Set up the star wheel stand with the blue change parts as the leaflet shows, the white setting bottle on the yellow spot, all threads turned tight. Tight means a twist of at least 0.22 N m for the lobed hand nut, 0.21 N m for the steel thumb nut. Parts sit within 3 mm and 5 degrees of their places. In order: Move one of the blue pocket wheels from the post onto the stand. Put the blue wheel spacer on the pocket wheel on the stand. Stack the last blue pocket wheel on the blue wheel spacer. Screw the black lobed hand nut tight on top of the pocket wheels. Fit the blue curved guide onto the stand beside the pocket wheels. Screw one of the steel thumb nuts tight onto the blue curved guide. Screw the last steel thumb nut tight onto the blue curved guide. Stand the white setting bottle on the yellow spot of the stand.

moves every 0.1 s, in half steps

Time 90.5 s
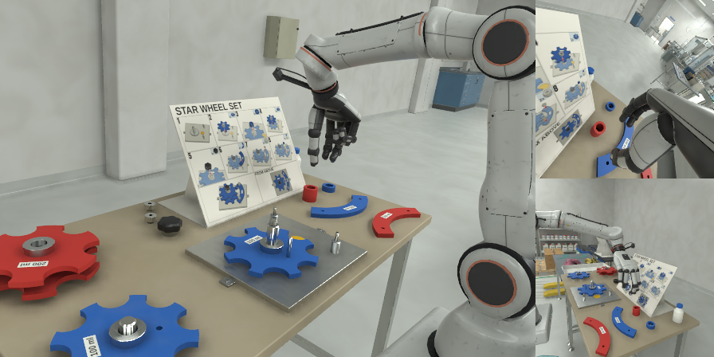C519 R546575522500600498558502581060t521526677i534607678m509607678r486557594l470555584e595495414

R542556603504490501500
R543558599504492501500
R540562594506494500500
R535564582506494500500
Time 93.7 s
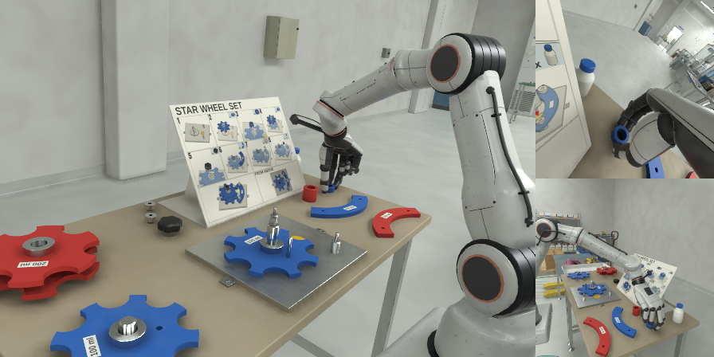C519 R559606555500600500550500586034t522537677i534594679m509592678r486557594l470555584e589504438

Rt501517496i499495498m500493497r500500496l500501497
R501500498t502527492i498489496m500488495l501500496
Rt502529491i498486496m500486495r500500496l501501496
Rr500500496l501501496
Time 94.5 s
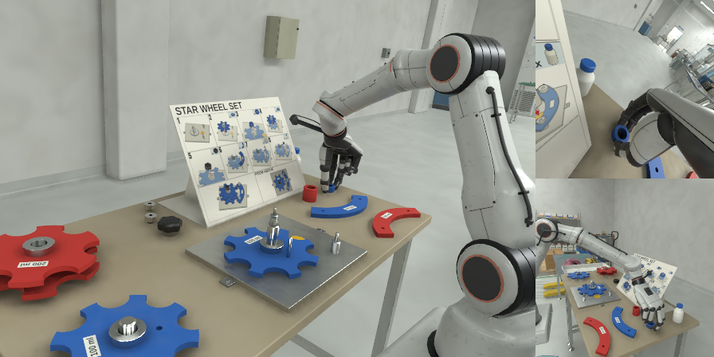C519 R559606555500600500550500586030t521541676i534594678m508591678r486558584l470558576e589504438

R501496498r499501496l500501497
R501486498
R501472496
R496456484500498500500r500502498l500501499
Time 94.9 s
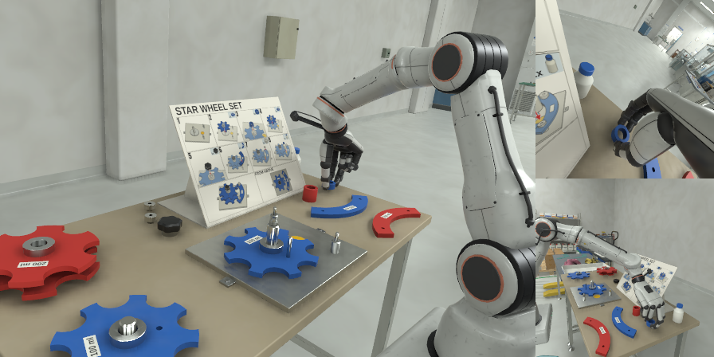C519 R558602555500600500550500587030t521541676i534594678m508591678r486558581l469559573e589503437

R488446468
R477444440500496500500
R468446414500494500500r499502499
R464452399500492500500
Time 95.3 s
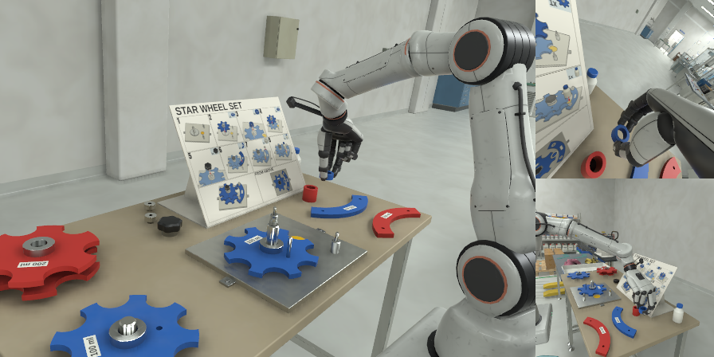C519 R553590541500600501547499588030t521541676i534594678m508591678r486561579l469560572e592498425

R459460391498490499500
R457466386496490499500
R459472387496490499500
R459476387496488501500
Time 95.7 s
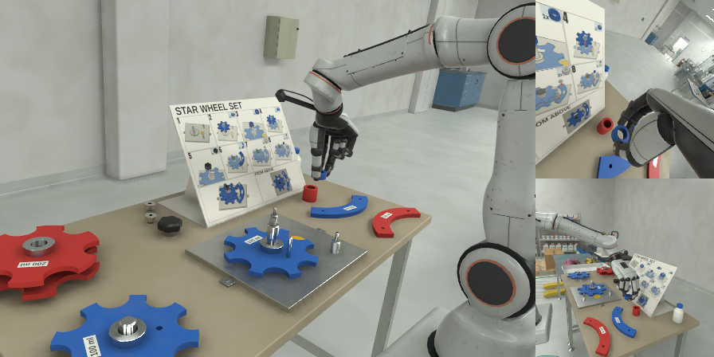C519 R544583516500600502540498592030t521541676i534594678m508591678r485561579l469560572e599493409

R458478389496488501500
R457480386496488501500
R458482389496488501500
R459484387496488501500
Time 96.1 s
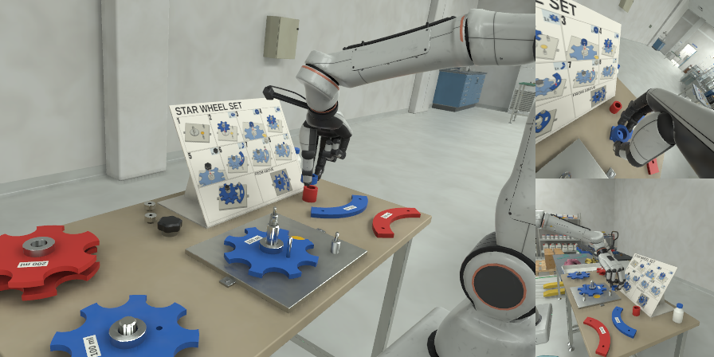C519 R535579492500600502532498595030t521541676i534594678m508591678r485561579l469560572e608492398

R457486384496488501500
R457490386496490501500
R457492386494490498500
R455494386494490498500
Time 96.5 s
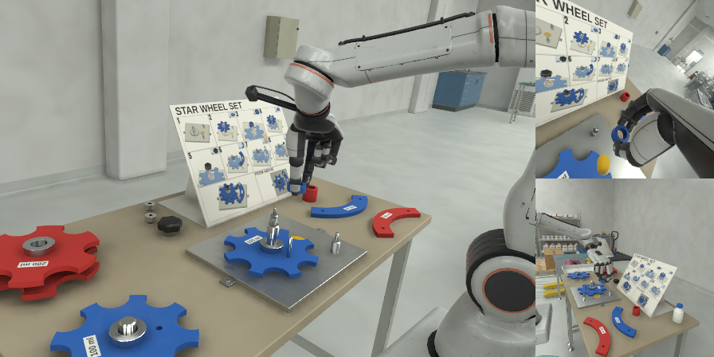C519 R526577467500600503525497597030t521541676i534594678m508591678r485561579l469560572e615492394

R457498386494490500500
R458504389496490501500
R464508399496492501500
R471512424
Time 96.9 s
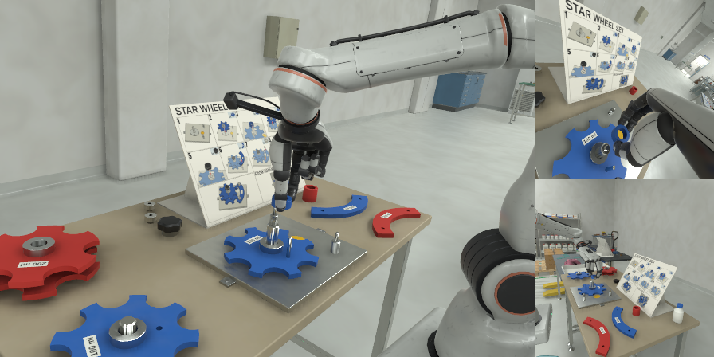C519 R517578445500600503519498598030t521541676i534594678m508591678r485561579l469560572e616492396

R480514451494496500500
R491514473
R497512489
hold
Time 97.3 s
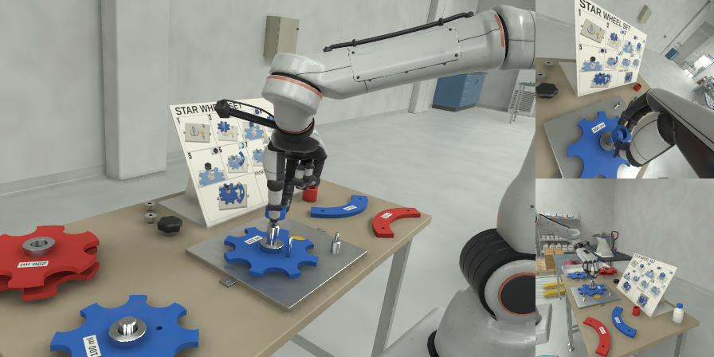C519 R515580439500600501518499598030t521541676i534594678m508591678r485561579l469560572e614492397

hold
hold
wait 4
R501500502
hold
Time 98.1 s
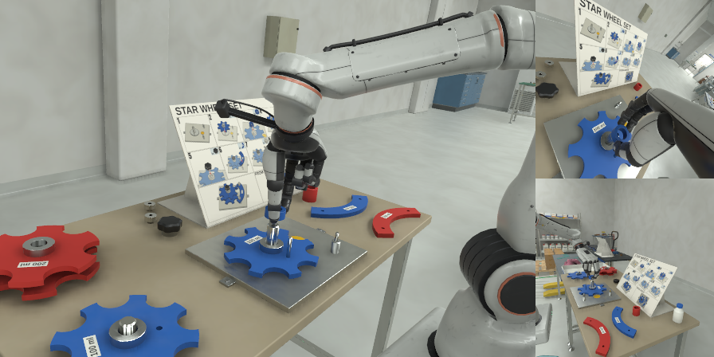C519 R515581440500600500518500598030t521541676i534594678m508591678r485561579l469560572e614492397

hold
hold
R501514502
R502528507
R502532507
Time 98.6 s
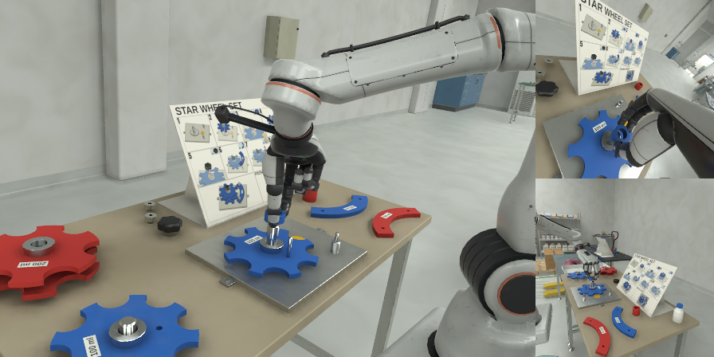C519 R515584440500600500518500598030t521541676i534594678m508591678r485561579l469560572e613492397

R501528502t503527492i498485496
R502536499
R502546499
R502540501
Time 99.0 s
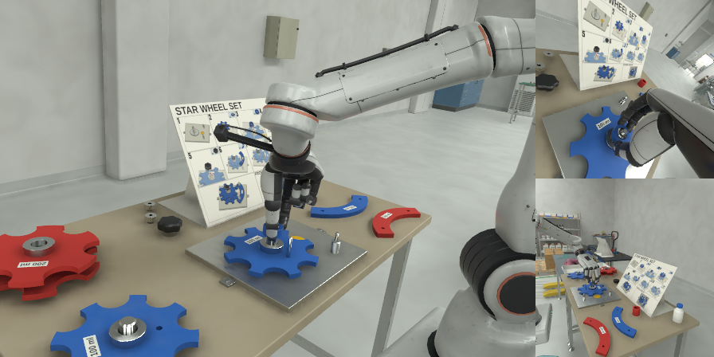C519 R515592441500600500518500598030t522541676i534594678m508590678r485561579l469560572e610492397

R502528501
R502514501
hold
hold
R502500501t501514497i499493498m500493498
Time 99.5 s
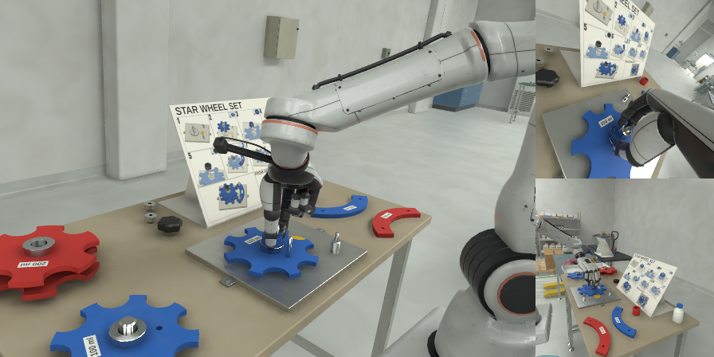C519 R515596441500600500518500598030t522541677i534594678m508590677r485561579l469560572e609492398

R502496501t501500500i500499500m500499500
R502480501t500499500i500501500m500501500
R502458501t500499500i500502500m500502500
R502426501t499499500i500502500m500502500
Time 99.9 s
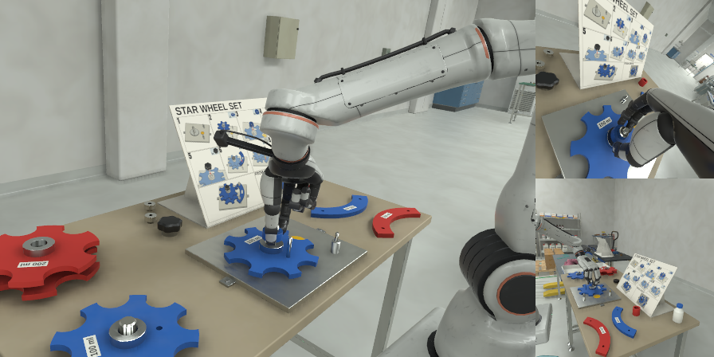C519 R515591441500600500518500598034t522538677i534596678m508592678r485561579l469560572e611492397

R502408501t500498500i500502500m500502500
R502414501t500492500i500508500m500509500r500498505l501497503
R502434501t500488500i500511500m500513500l500498504
R501460502i499508500r500497509l501497507
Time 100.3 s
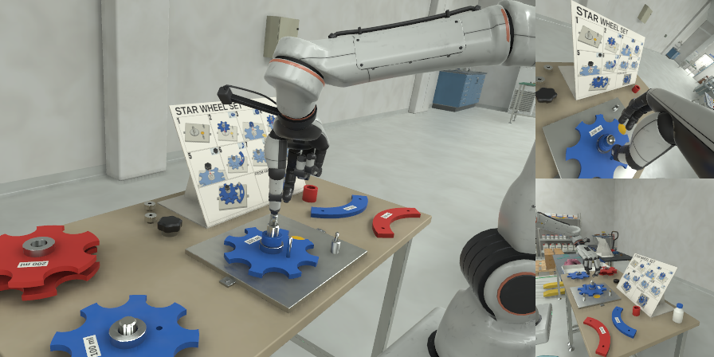C519 R515574441499600500517500598051t522531677i534604678m508601678r485559583l469557575e616492397

R501484502i499502500r500499506l501499505
R500496500t500499500r500500505
R500498500r500500503l501500502
Rr500500503l500500502
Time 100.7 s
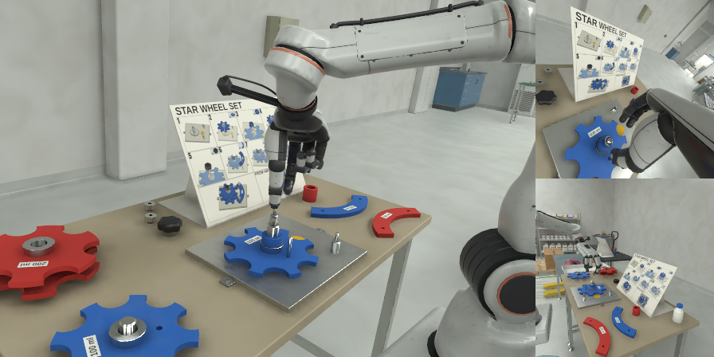C519 R515571441500600500518500598059t522526677i533606678m508606678r486558591l469556581e616492397

Rr500500503l500500502
Rr500499502l500500502 B500501500
R502500501l501500502 B502508500
B505522500
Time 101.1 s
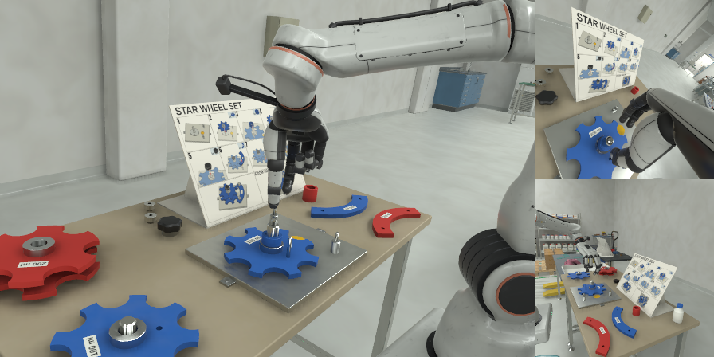C519 R514571440499600500517500598059t522526677i533606678m508606678r486557593l469556584e615492396

Rl501499501 B509537500
B511549500
B512553500
B512552500
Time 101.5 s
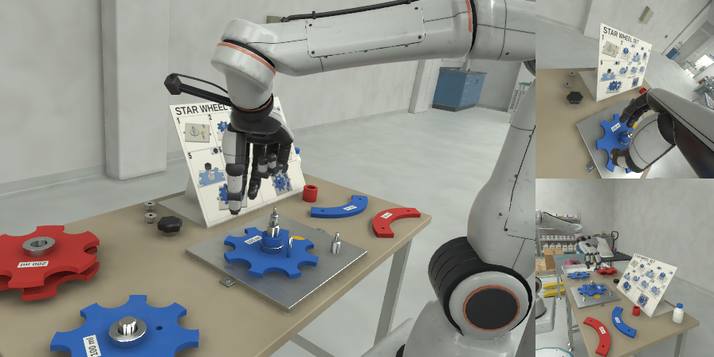C519 R495572428500600500518500598059t522526677i533606678m508606678r486557594l470555585e598492386

B511546501
B509535501
B505522500
hold
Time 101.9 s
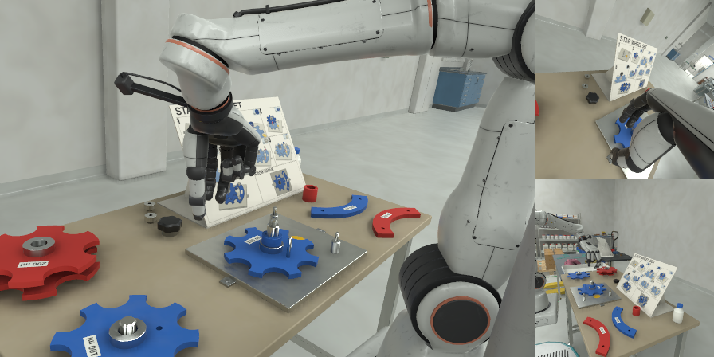C519 R483572420500600500517500598059t522526677i533606678m508606678r486557594l470555585e584492377

hold
hold
hold
hold
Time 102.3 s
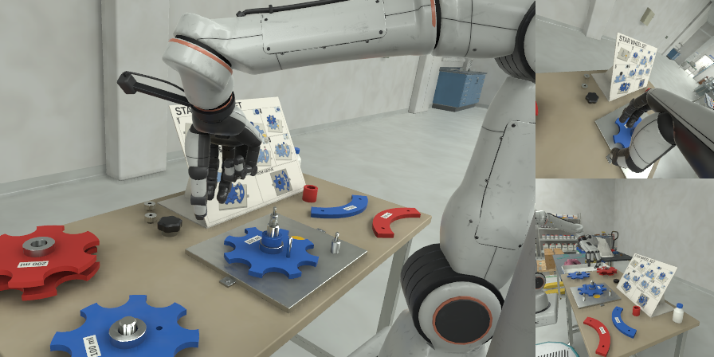C519 R484572421500600500517500598059t522526677i533606678m508606678r486557594l470555585e584492377

hold
hold
R493498479t500496500i500504500m500504500
R486500455i500505500m500505500
R475510427500498500500
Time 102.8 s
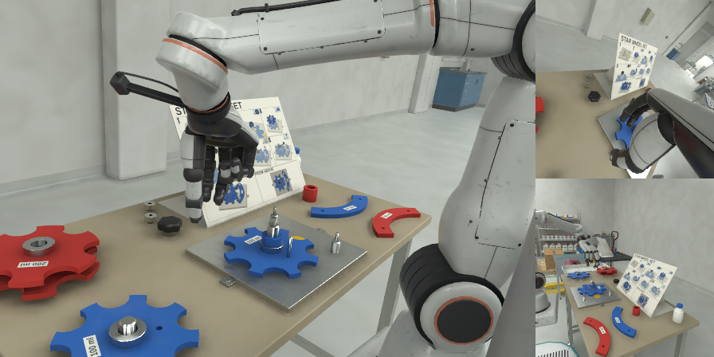C519 R482572416500600500517500598065t522523677i533610678m509610678r486557594l470555585e583492378

R469522410
R466532399498498499500
R464540397
R464546397498496501500
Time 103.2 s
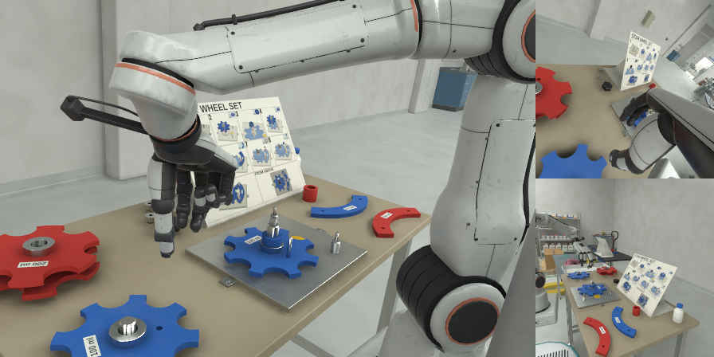C519 R474578395500600501516499599067t522522677i533611678m509611678r486557594l470555585e573492377

R465548401
R467548408496496501500
R471546417
R481538441
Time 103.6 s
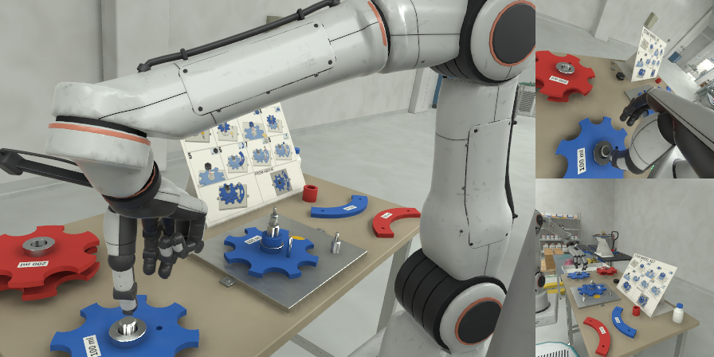C519 R467588375500600502514498599067t522522677i533611678m509611678r486557594l470555585e560493372

R488528461
R495516482
R498508493
R501504498
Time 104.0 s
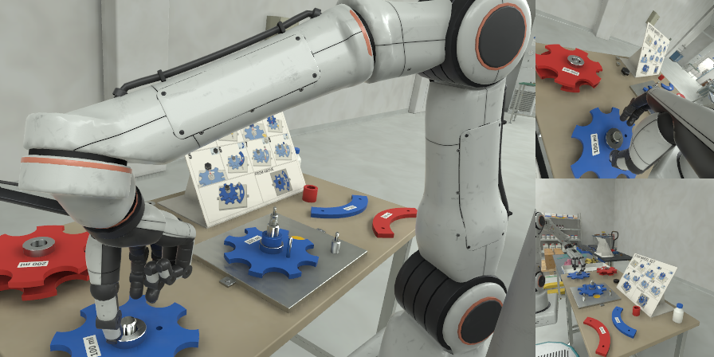C519 R465593369500600501514499599067t522522677i533611678m509611678r486557594l470555585e556494370

hold
hold
hold
R499506502t500507500i500495500m500495500
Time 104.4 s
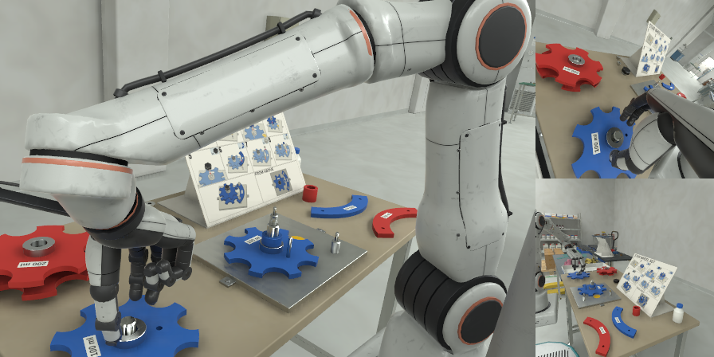C519 R465593369500600500514500599067t522523677i533611678m509611678r486557594l470555584e557494370

R498514501
R499522502t500506500i500495500m500495500
R499524502t500505500i500495500m500495500
R500522500i500495500m500495500
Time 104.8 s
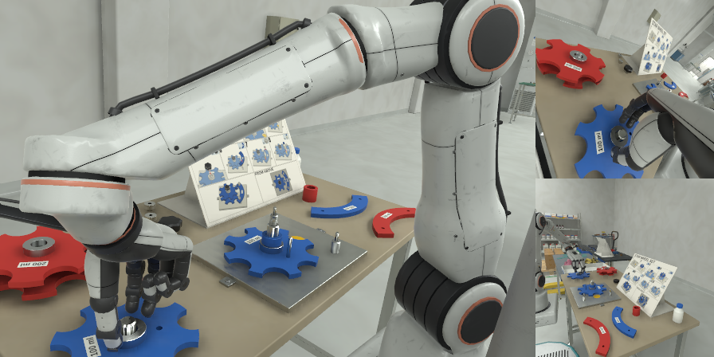C519 R465598369500600500514500599051t522531677i533603678m508603678r486557594l470555585e555495370

R502520501499500498500t499504500i500495500m500495500
R502514501t499504500i500495500m500495500
R501508502t500505500i500495500m500495500
Rt500505500i500499500m501495500
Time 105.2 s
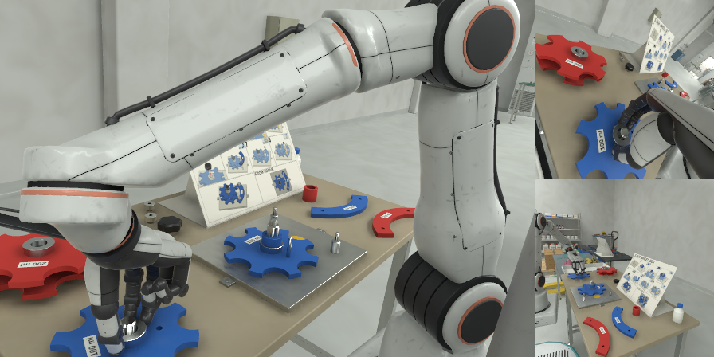C519 R465600369501600499514501599043t521534677i533599678m508598678r486557594l470555585e553495369

Rt500507500m501500500
R502506501t501507498i500497499m500497499
R502506501502500501500t501517496i499491498m499492497r500501497l500501497
Rt502526492i499485496m499486495r500500496l501501496
Rt503529492i498485497m500485495r500500496
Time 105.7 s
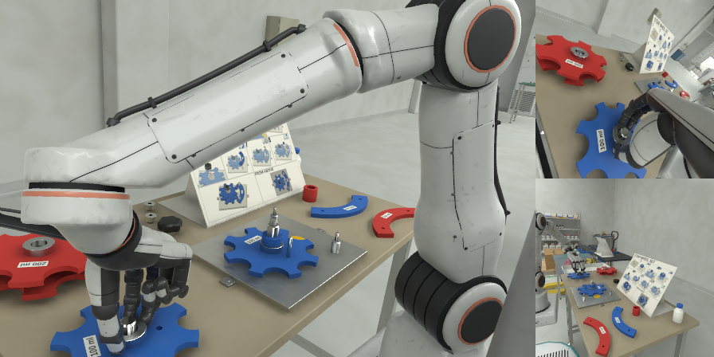C519 R465600369500600499514501599039t521537677i534598678m508597678r486557591l470556582e553495369

Rr500500496l501501496
Rr500500496
Rr500501496l501501497
Rr500501496l500501497
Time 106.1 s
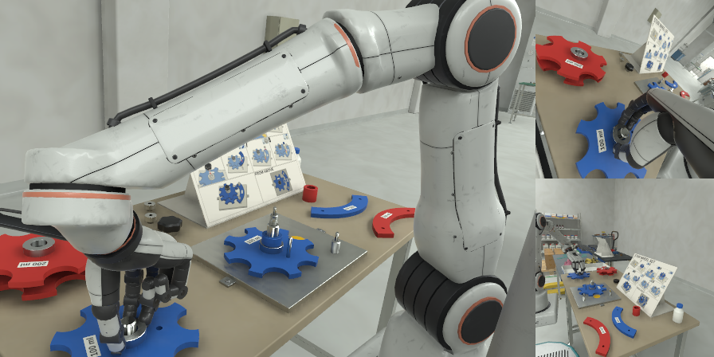C519 R465600369500600500514500599039t521537677i534597678m509597678r486557586l470557578e554495369

hold
Rr500501496l500501497
R501502502
R501484502r500501497l500501497
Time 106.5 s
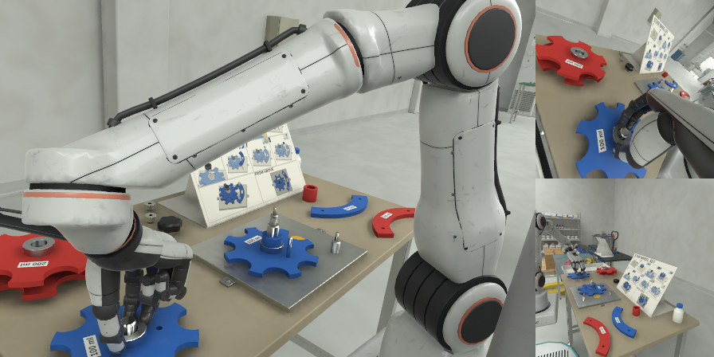C519 R465600369500600500514500599039t521537677i534597678m509597678r486558581l469559574e554495369

R501460502
R501434502t503525493i499487497m499488496r499502499
R503424503t503528492i498485496m499487495r499502499
R511434513500506500500r499502499
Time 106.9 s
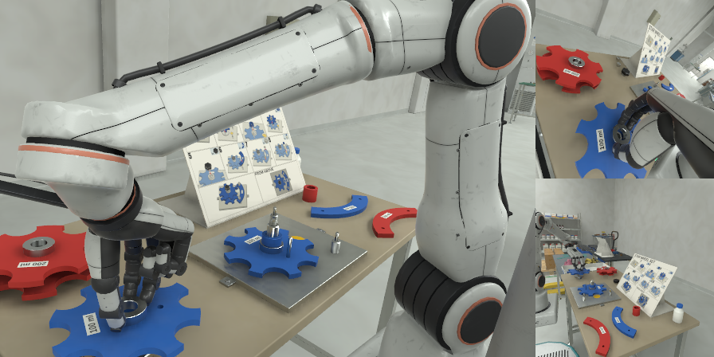C519 R465589369500600500514500599039t522537677i534597678m508596678r486560580l469559572e557494371

R523448531500514500500
R540456559500524500500
R557460580500532500500
R567464595500542500500
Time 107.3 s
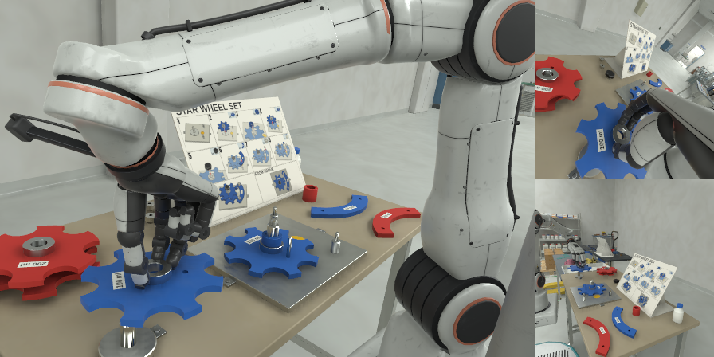C519 R473579381499600499530501595039t522537677i533597678m508596678r485561579l469559572e565493375

R568470598502550499500
R570478600503554497500
R573482603503558497500
R574486601502558499500
